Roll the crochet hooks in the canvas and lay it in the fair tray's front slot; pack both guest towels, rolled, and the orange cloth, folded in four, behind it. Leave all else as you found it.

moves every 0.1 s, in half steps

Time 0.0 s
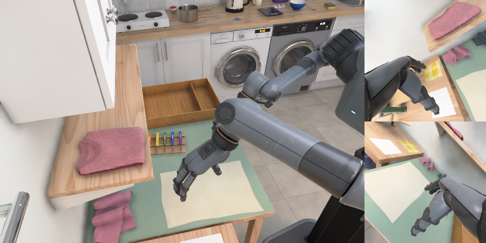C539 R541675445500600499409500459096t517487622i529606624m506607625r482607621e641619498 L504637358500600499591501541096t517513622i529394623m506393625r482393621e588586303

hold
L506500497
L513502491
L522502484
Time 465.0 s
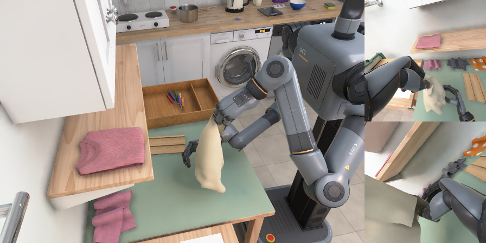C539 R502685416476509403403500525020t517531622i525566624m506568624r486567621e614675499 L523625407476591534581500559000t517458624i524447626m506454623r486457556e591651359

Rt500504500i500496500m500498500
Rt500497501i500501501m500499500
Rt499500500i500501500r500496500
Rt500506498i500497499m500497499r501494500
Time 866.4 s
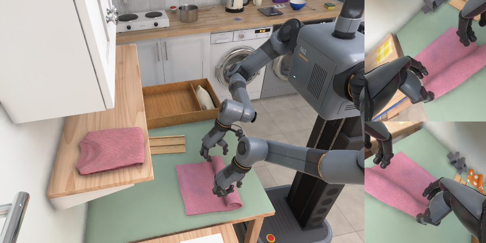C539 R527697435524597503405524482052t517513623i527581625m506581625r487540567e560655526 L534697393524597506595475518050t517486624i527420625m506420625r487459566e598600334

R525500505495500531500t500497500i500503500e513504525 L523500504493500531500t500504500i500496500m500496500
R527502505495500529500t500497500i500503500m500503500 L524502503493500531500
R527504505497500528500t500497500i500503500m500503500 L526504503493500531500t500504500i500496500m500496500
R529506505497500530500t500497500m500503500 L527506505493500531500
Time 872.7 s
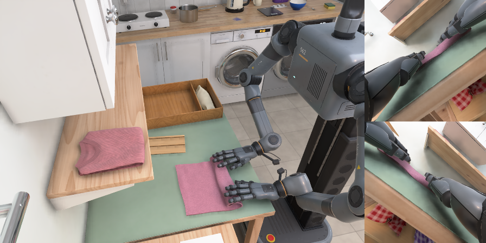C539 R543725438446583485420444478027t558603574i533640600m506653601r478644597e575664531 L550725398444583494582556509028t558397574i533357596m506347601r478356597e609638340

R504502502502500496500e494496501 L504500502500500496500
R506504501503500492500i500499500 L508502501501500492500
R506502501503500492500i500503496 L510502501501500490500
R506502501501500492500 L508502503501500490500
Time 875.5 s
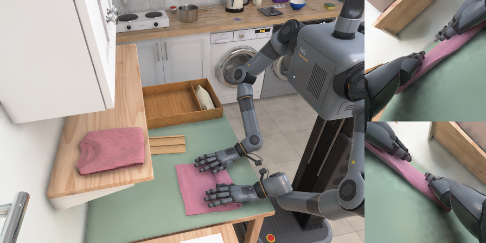C539 R526726435455588487415453476027t558603574i533640600m506653601r478644597e568660529 L532726395453588495588547509028t558397574i533357596m506347601r478356597e602634341

R500500500
Ri500499500
Ri500503496
hold
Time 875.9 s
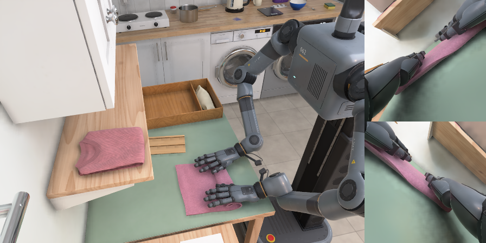C539 R526726435455588487415453476026t558603574i533638602m506653601r478644597e568660529 L532726395453588495588547509028t558397574i533357596m506347601r478356597e602634341

hold
R502496500 L500496500502500498500
R502490500502500498500 L502490500502500496500
R502486502502500496500i500499500 L502484500502500496500
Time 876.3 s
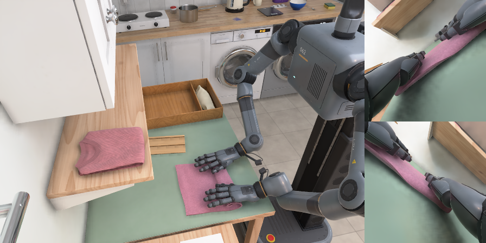C539 R526725435455589488415454476027t558603574i533640600m506653601r478644597e568660530 L532725395454589496588546510028t558397574i533357596m506347601r478356597e602633340

R502482500499500494500i500503496 L502482502502500496500
R502476500499500494500e491490509 L502476500501500494500
R502470500501502492500e489488509 L504472498503500492500
R502468500503504486500 L502468498503498486500
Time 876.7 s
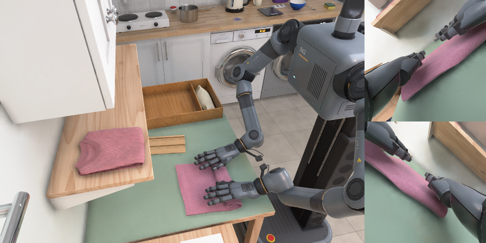C539 R527720435460591488412458476027t558603574i533640600m506653601r478644597e566658532 L533720395459591497590541510028t558397574i533357596m506347601r478356597e603629337

R502466500502504482500 L502466498504498481500
R502466500504504479500i500499500 L502466498506498479500
R500464500506506477500i500503496 L500464498506496477500
R500464498505506475500 L500464498503496476500e493454491
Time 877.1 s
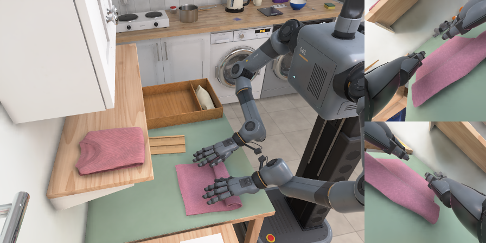C539 R527713435475596492406473479026t558603574i533638602m506653601r478644597e565656533 L534713394474596500596526514028t558397574i533357596m506347601r478356597e604620334

R500466498503506476500 L500466498503498476500e491454493
R500468500504506479500 L500470498504498477500e495458492
R500474500504504483500 L502474498502498482500
R502480500503502488500i500499500e488490497 L502480498503498488500
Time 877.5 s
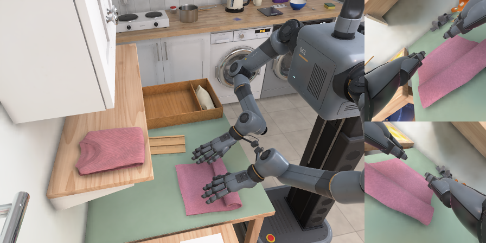C539 R528706435490599495402490482027t558603574i533640600m506653601r478644597e562655532 L535706394490599502598510516028t558397574i533357596m506347601r478356597e603611333

R502484500501502490500 L500486498503498492500
Ri500503496 L500492500
hold
hold
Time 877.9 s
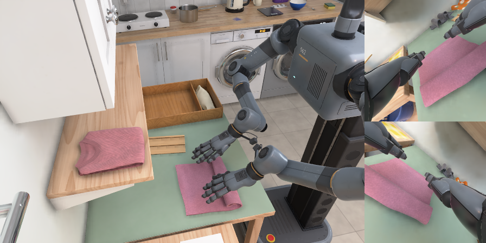C539 R528704435495600496402494483026t558603574i533639601m506653601r478644597e561653532 L535704394494600503598506517028t558397574i533357596m506347601r478356597e603609332

Lt501500500i500500501
Lt511508505i499505506m500502503r500501501
Lt522532520i499512512m500513511r502519514
Lt513562538i497526521m500529519r507570519
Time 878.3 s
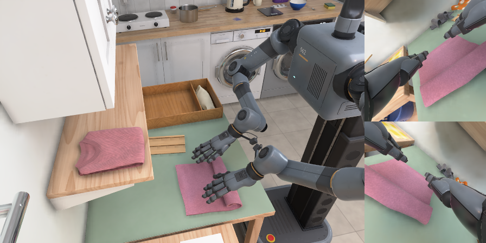C539 R528704435495600496402494483027t558603574i533640600m506653601r478644597e561653532 L535704394494600503598506517033t570406580i533363602m506351606r479361602e603609332

Lt479584544i497526519m500535518r508596486
Lt440584529i498518512m500530511r506577456
Lt449556511i499514506m500518504r502533456
Lt467529498i499508503
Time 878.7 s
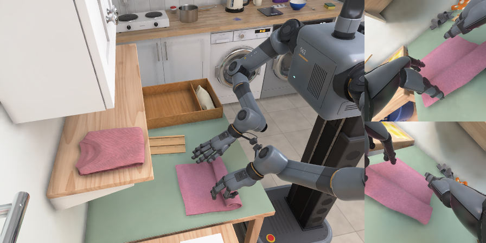C539 R528704435495600496402494483027t558603574i533640600m506653601r478644597e561653532 L535704394494600503598506517095t530502625i530389622m506390624r487460576e603609332

Lt487511497r500501493
Lr500499495
hold
Rt507496502i500500499m500499501r500500501
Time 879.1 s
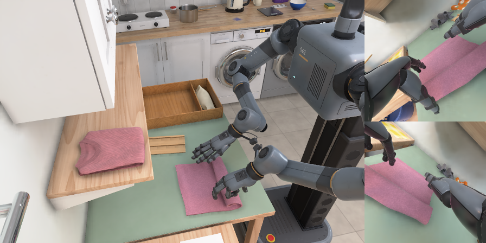C539 R528704435495600496402494483027t558603574i533640600m506653601r478644597e561653532 L535704394494600503598506517096t517512622i529394623m506393624r487460567e603609332

Rt521473516i499490509m500490509r501487511
Rt517444535i498481516m500474518r506437522
Rt488419545i497473518m500466520r509404493
Rt443411533i498479512m500470513r506419457
